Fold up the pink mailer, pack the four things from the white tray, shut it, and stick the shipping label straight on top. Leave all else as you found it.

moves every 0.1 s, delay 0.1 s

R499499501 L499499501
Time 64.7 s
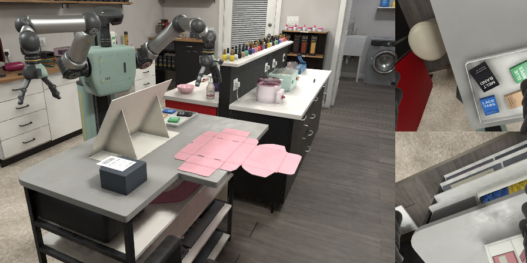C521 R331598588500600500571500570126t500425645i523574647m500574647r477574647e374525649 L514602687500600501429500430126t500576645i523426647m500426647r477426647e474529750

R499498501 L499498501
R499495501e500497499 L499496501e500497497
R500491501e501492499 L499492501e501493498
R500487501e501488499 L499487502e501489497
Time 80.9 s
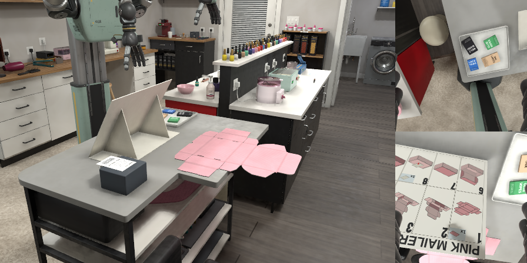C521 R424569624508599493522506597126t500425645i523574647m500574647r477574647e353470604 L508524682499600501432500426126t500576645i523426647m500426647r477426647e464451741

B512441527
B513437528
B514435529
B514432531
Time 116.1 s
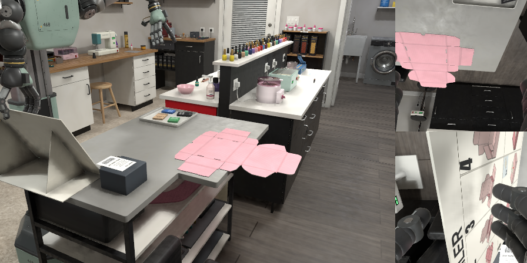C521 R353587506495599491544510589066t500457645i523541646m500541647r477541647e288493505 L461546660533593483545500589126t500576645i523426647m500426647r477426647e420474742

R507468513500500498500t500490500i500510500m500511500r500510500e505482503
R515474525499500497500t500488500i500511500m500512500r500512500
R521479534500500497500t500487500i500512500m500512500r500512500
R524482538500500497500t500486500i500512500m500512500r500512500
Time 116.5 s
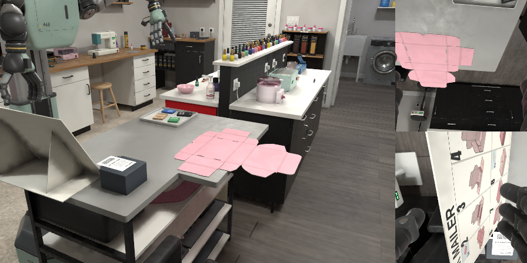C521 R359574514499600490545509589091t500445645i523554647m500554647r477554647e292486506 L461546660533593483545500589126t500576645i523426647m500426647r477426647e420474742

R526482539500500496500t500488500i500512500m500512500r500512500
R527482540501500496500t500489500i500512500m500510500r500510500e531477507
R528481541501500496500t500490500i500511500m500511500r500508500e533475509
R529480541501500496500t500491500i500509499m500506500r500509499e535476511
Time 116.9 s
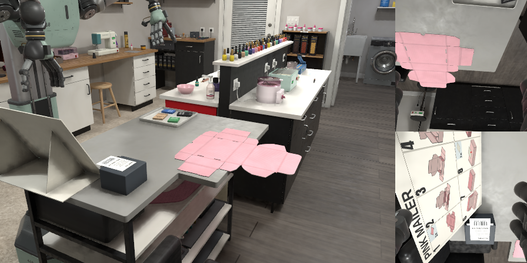C521 R370567529504599490545507589115t500434645i523567647m500566647r477566647e305476509 L461546660533593483545500589126t500576645i523426647m500426647r477426647e419474742

R529481541501500496500i500505500m500506500r500506500e535479512
R530482541501499496500t500496500r500504500e536480515
R530482540501499496500t500497499e535481517
R531481540501500496500e535482519
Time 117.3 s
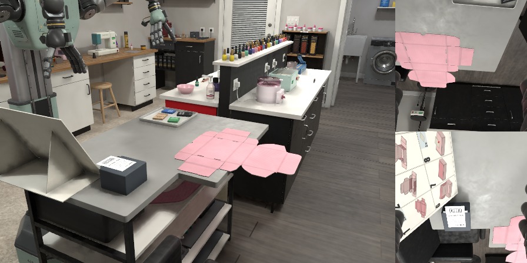C521 R384559547510599491545504589126t500426645i523574646m500574647r477574646e320467516 L461546660533593483545500589126t500576645i523426647m500426647r477426647e419474742

R530481540501500496500e534483521
R528483538501500496500t500499500e530485521
R516489524
R504496508
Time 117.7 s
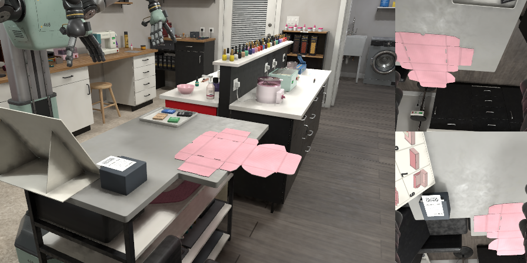C521 R397551563515599491545501589126t500424645i523574647m500574647r477574647e333460524 L461546660533593483545500589126t500576645i523426647m500426647r477426647e419474742

R499499499501499499500
hold
hold
R498499500
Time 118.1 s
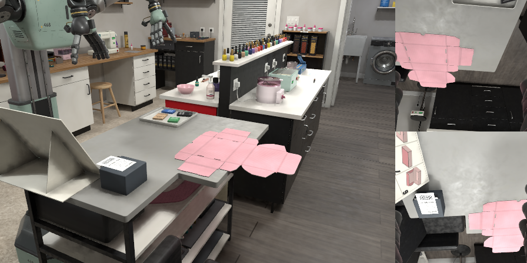C521 R397551564515598492545500589126t500424645i523574647m500574647r477574647e332461524 L461546660533593483545500589126t500576645i523426647m500426647r477426647e419475742

hold
hold
R498499499
hold
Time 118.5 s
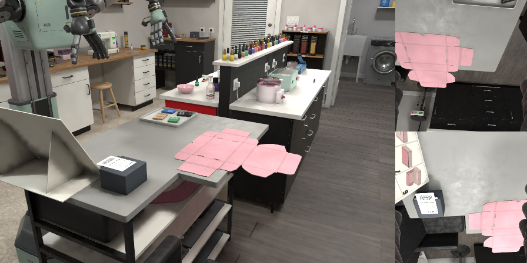C521 R397551564515598492545500590126t500424645i523574647m500574647r477574647e332461524 L461546660533593483545500589126t500576645i523426647m500426647r477426647e419475742

hold
hold
hold
R499501501 L499500500
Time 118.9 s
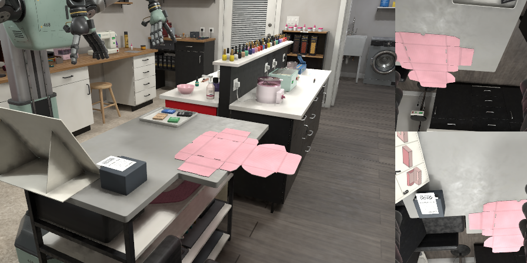C521 R397551564515598492545500590126t500424645i523574647m500574647r477574647e332461523 L461546660533593483545500589126t500576645i523426647m500426647r477426647e419475742

R499505500e502505501 L499504500e500502498
R498510500e502511501 L498510500e500508498
R498515500e501517500 L498515500e501516498
R498520500e502521500 L499519500e501520498
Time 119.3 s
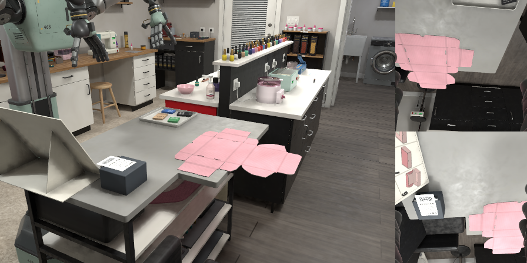C521 R397557564515598492545500590126t500424645i523574647m500574647r477574647e332465523 L461552660533593483545500589126t500576645i523426647m500426647r477426647e419478742

R499524500e503523500 L499524500e502522499
R499523500e503523500 L499523500e502522498
R499522500e503523500 L498522500e501522498
R498521500e502522500 L498520500e501521499
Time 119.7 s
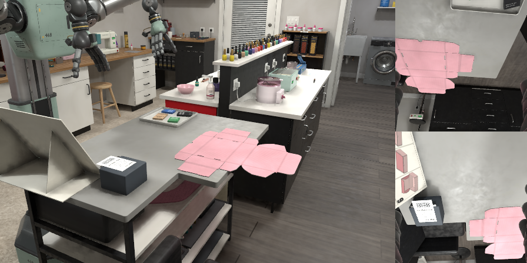C521 R397567564515598492545500590126t500424645i523574647m500574647r477574647e333474523 L461562660533593483545500589126t500576645i523426647m500426647r477426647e420488742

R498519500e501520501 L498518500e501520498
R498518500e501520501 L499518500e501519498
R498520500e502521500 L499520500e501520498
R499520500e502521500 L498519500e501520498
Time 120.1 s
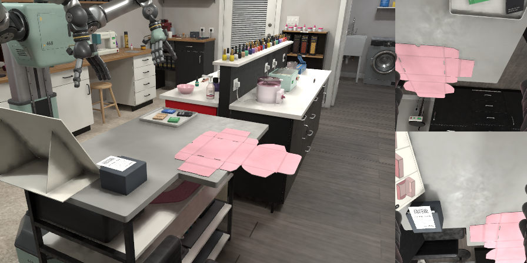C521 R397575564515598492545500590126t500424645i523574647m500574647r477574647e333483523 L461570660533593483545500589126t500576645i523426647m500426647r477426647e420497742

R499518500e501520501 L498517500e501519498
R499519500e501520501 L499518500e501519498
R498518500e501520501 L499518500e501519498
R498519500e502521500 L498519500e501520498
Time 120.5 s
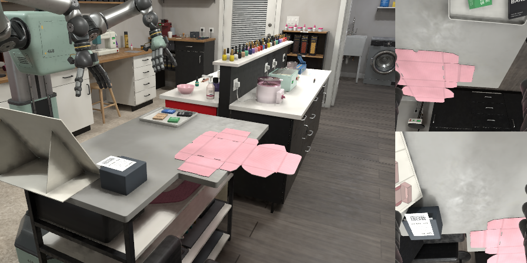C521 R397583564515598492545500590126t500424645i523574647m500574647r477574647e333492523 L461578660533593483545500589126t500576645i523426647m500426647r477426647e420505742

R499519500e502520500 L499519500e501519498
R499519500e502520500 L499519500e501519498
R499517500e501519501 L499517500e501519498
R499518500e501520501 L498518500e501519498
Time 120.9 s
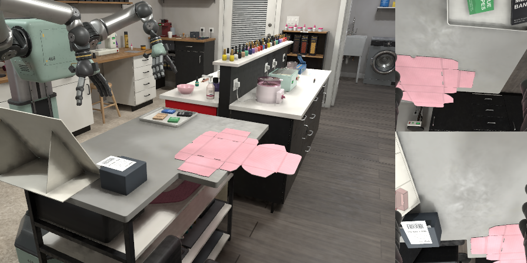C521 R397591564515598492545500590126t500424645i523574647m500574647r477574647e333500523 L461587660533593483545500589126t500576645i523426647m500426647r477426647e420513742

R498520500e501521500 L498519500e501520498
R498519500e501521500 L499518500e501520498
R499516500e500519501 L499516500e500519498
R499510500e499515502 L499510500e500514498
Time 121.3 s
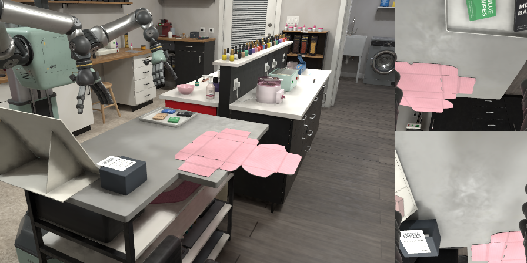C521 R397600564515598492545500590126t500424645i523574647m500574647r477574647e332509523 L461595660533593483545500589126t500576645i523426647m500426647r477426647e419522742

Re500508501 L498504500e500508498
hold
hold
hold
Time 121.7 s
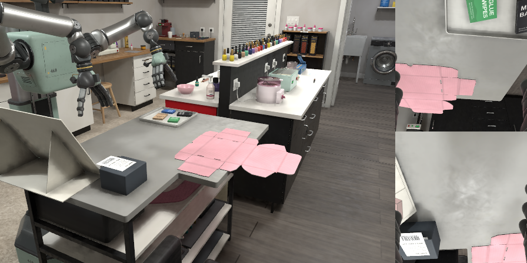C521 R397601564515598492545500590126t500424645i523574647m500574647r477574647e332510524 L461596660533593483545500589126t500576645i523426647m500426647r477426647e419524742

hold
L508508482498500498500
R499500500 L517515465496499496500
L521518457496499495500
L521517457495500494500e517501467
